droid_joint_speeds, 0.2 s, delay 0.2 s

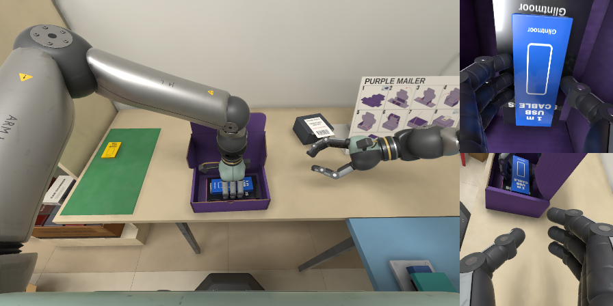R joints 88 90 -94 119 -39 37 116, 456 -253 170, 19 83 -53, 90 7 43, 26, tips 0 -22 145, 23 21 147, 0 21 147, -23 21 147. L joints 106 7 -114 105 -65 9 10, 450 -8 42, 1 0 -100, 100 7 1, 54, tips 0 37 145, 23 -35 146, 0 -35 146, -23 -34 146. Torso joints 673. Base. Head 0 50. Camera 131 -3 593, 64 0 -77, 0 -100 0

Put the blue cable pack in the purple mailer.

[0.00, 0.00, 0.00, 0.01, 0.00, 0.00, 0.00, 0.79, 0.000, 0.000, 0.000, 0.000, 0.000, 0.000, 0.000, 0.000, 0.000, 0.000, 0.000, 0.000, 0.05, 0.02, 0.04, 0.04, -0.04, 0.04, 0.02, 0.50, 0.000, 0.000, 0.000, 0.000, 0.000, 0.000, 0.000, 0.000, 0.000, 0.000, 0.000, 0.000, 0.000, 0.000, 0.000, 0.00, 0.00, 0.00]
